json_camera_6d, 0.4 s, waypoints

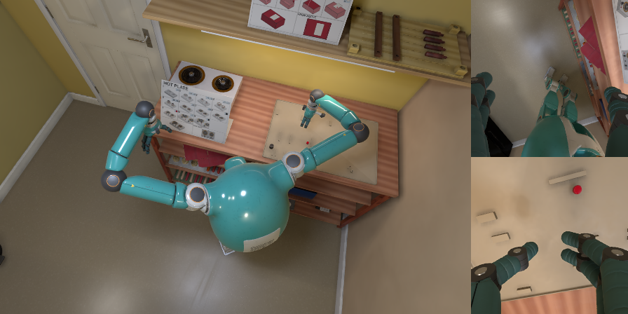R 415 -206 1616, -2 46 89, -43 80 -43, 27, tips 0 -22 145, 12 22 147, -12 21 147. L -368 -80 1296, -3 46 89, 67 -65 36, 126, tips 0 75 145, 12 -74 147, -12 -74 147. Base. Camera 2313, 3 -46 -89
{"right": {"position": [0.415, -0.206, 1.616], "rotation": [0.901, 0.392, -0.183, -0.432, 0.795, -0.425], "gripper": 0.027, "thumb": [0.000, -0.022, 0.145], "index": [0.012, 0.022, 0.147], "middle": [-0.012, 0.021, 0.147]}, "left": {"position": [-0.368, -0.080, 1.296], "rotation": [-0.746, -0.601, 0.289, 0.666, -0.651, 0.364], "gripper": 0.126, "thumb": [0.000, 0.075, 0.145], "index": [0.012, -0.074, 0.147], "middle": [-0.012, -0.074, 0.147]}, "base": [0.000, 0.000, 0.000]}

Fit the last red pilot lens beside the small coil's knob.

{"right": {"position": [0.438, -0.134, 1.615], "rotation": [0.866, 0.452, -0.212, -0.499, 0.761, -0.416], "gripper": 0.027, "thumb": [0.000, -0.023, 0.145], "index": [0.012, 0.022, 0.147], "middle": [-0.012, 0.021, 0.147]}, "left": {"position": [-0.368, -0.080, 1.297], "rotation": [-0.745, -0.601, 0.288, 0.666, -0.651, 0.365], "gripper": 0.126, "thumb": [0.000, 0.075, 0.145], "index": [0.012, -0.074, 0.147], "middle": [-0.012, -0.074, 0.147]}, "base": [0.000, 0.000, 0.000]}
